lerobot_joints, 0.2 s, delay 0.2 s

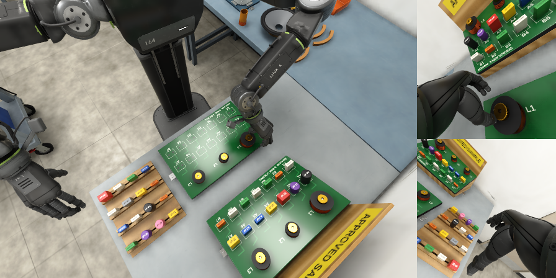R joints 24 101 -20 115 -89 53 -164, 455 -410 245, 0 0 -100, 99 14 0, 81, tips 13 -10 103, 18 89 104, 3 90 105, -11 90 102, -24 88 86. L joints 98 27 -127 107 49 -71 121, 525 131 45, 0 1 -100, -90 -43 0, 42, tips 6 -9 104, 20 -64 105, 6 -64 105, -9 -34 55, -18 -33 50. Torso joints 742. Base. Camera 658 -136 702, -32 15 -94, 48 88 -2
{"right_j1.pos": 23.5, "right_j2.pos": 101.1, "right_j3.pos": -19.7, "right_j4.pos": 115.1, "right_j5.pos": -88.6, "right_j6.pos": 53.3, "right_j7.pos": -164.1, "right_grip.pos": 100, "right_thumb_x.pos": 12.6, "right_thumb_y.pos": -10.4, "right_thumb_z.pos": 103.3, "right_index_x.pos": 17.7, "right_index_y.pos": 89.0, "right_index_z.pos": 104.3, "right_middle_x.pos": 3.3, "right_middle_y.pos": 89.6, "right_middle_z.pos": 105.3, "right_ring_x.pos": -10.5, "right_ring_y.pos": 89.9, "right_ring_z.pos": 102.2, "right_little_x.pos": -23.7, "right_little_y.pos": 87.9, "right_little_z.pos": 85.8, "left_j1.pos": 98.0, "left_j2.pos": 27.3, "left_j3.pos": -127.0, "left_j4.pos": 107.1, "left_j5.pos": 49.0, "left_j6.pos": -71.2, "left_j7.pos": 121.3, "left_grip.pos": 53, "left_thumb_x.pos": 6.0, "left_thumb_y.pos": -9.0, "left_thumb_z.pos": 103.8, "left_index_x.pos": 20.1, "left_index_y.pos": -64.2, "left_index_z.pos": 105.2, "left_middle_x.pos": 5.7, "left_middle_y.pos": -63.9, "left_middle_z.pos": 105.0, "left_ring_x.pos": -8.6, "left_ring_y.pos": -34.0, "left_ring_z.pos": 55.4, "left_little_x.pos": -18.1, "left_little_y.pos": -33.1, "left_little_z.pos": 49.6, "t1.pos": 742.4, "forward.pos": 0.0, "left.pos": 0.0, "turn_left.pos": 0.0}

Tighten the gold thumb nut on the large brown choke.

{"right_j1.pos": 23.5, "right_j2.pos": 101.1, "right_j3.pos": -20.1, "right_j4.pos": 115.0, "right_j5.pos": -88.6, "right_j6.pos": 52.9, "right_j7.pos": -164.3, "right_grip.pos": 100, "right_thumb_x.pos": 12.5, "right_thumb_y.pos": -10.3, "right_thumb_z.pos": 103.3, "right_index_x.pos": 17.8, "right_index_y.pos": 89.0, "right_index_z.pos": 104.3, "right_middle_x.pos": 3.3, "right_middle_y.pos": 89.6, "right_middle_z.pos": 105.3, "right_ring_x.pos": -10.6, "right_ring_y.pos": 89.9, "right_ring_z.pos": 102.2, "right_little_x.pos": -23.7, "right_little_y.pos": 87.8, "right_little_z.pos": 85.8, "left_j1.pos": 97.1, "left_j2.pos": 23.8, "left_j3.pos": -125.9, "left_j4.pos": 103.4, "left_j5.pos": 50.7, "left_j6.pos": -71.3, "left_j7.pos": 120.7, "left_grip.pos": 42, "left_thumb_x.pos": 13.0, "left_thumb_y.pos": -18.1, "left_thumb_z.pos": 104.3, "left_index_x.pos": 20.3, "left_index_y.pos": -64.3, "left_index_z.pos": 105.3, "left_middle_x.pos": 5.6, "left_middle_y.pos": -64.3, "left_middle_z.pos": 104.9, "left_ring_x.pos": -8.6, "left_ring_y.pos": -34.0, "left_ring_z.pos": 55.4, "left_little_x.pos": -17.7, "left_little_y.pos": -33.2, "left_little_z.pos": 48.9, "t1.pos": 743.7, "forward.pos": 0.0, "left.pos": 0.0, "turn_left.pos": 0.0}
